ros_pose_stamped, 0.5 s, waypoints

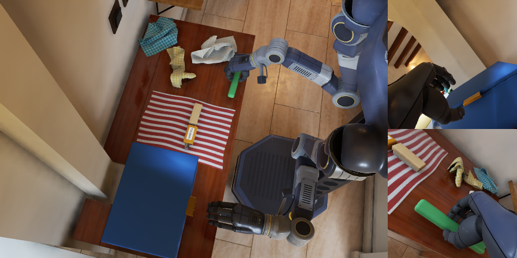R 375 -178 54, -1 0 -100, 100 -1 -1, 21, tips 15 28 124, 21 64 126, 4 64 125, -13 64 122, -28 60 109. L 347 367 202, 77 0 -64, -64 0 -77, 50, tips 15 -14 124, 21 -79 126, 4 -80 125, -12 -80 122, -27 -82 109. Base. Camera 402 538 1233, 7 -37 -93, -97 -23 2
right_pose: {position: {x: 0.3746, y: -0.1782, z: 0.0536}, orientation: {x: -0.710, y: -0.704, z: 0.004, w: 0.001}}
right_gripper: {position: 0.0213}
right_thumb: {thumb_x: 0.0150, thumb_y: 0.0280, thumb_z: 0.1241}
right_index: {index_x: 0.0210, index_y: 0.0643, index_z: 0.1256}
right_middle: {middle_x: 0.0041, middle_y: 0.0642, middle_z: 0.1251}
right_ring: {ring_x: -0.0128, ring_y: 0.0635, ring_z: 0.1219}
right_little: {little_x: -0.0279, little_y: 0.0602, little_z: 0.1090}
left_pose: {position: {x: 0.3466, y: 0.3672, z: 0.2016}, orientation: {x: -0.641, y: 0.640, z: -0.299, w: 0.300}}
left_gripper: {position: 0.0500}
left_thumb: {thumb_x: 0.0152, thumb_y: -0.0143, thumb_z: 0.1244}
left_index: {index_x: 0.0209, index_y: -0.0788, index_z: 0.1256}
left_middle: {middle_x: 0.0039, middle_y: -0.0797, middle_z: 0.1254}
left_ring: {ring_x: -0.0124, ring_y: -0.0801, ring_z: 0.1216}
left_little: {little_x: -0.0274, little_y: -0.0818, little_z: 0.1091}
base: {forward: 0.0000, left: 0.0000, turn_left: 0.000}

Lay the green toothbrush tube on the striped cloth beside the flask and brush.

right_pose: {position: {x: 0.4365, y: 0.0032, z: 0.0707}, orientation: {x: -0.713, y: -0.701, z: 0.002, w: 0.000}}
right_gripper: {position: 0.0067}
right_thumb: {thumb_x: 0.0145, thumb_y: 0.0420, thumb_z: 0.1201}
right_index: {index_x: 0.0207, index_y: 0.0556, index_z: 0.1228}
right_middle: {middle_x: 0.0037, middle_y: 0.0604, middle_z: 0.1233}
right_ring: {ring_x: -0.0126, ring_y: 0.0611, ring_z: 0.1209}
right_little: {little_x: -0.0278, little_y: 0.0609, little_z: 0.1090}
left_pose: {position: {x: 0.3470, y: 0.3672, z: 0.2015}, orientation: {x: -0.641, y: 0.640, z: -0.299, w: 0.300}}
left_gripper: {position: 0.0502}
left_thumb: {thumb_x: 0.0153, thumb_y: -0.0138, thumb_z: 0.1245}
left_index: {index_x: 0.0209, index_y: -0.0790, index_z: 0.1256}
left_middle: {middle_x: 0.0032, middle_y: -0.0793, middle_z: 0.1254}
left_ring: {ring_x: -0.0124, ring_y: -0.0799, ring_z: 0.1216}
left_little: {little_x: -0.0274, little_y: -0.0820, little_z: 0.1097}
base: {forward: -0.0001, left: 0.0002, turn_left: 0.000}
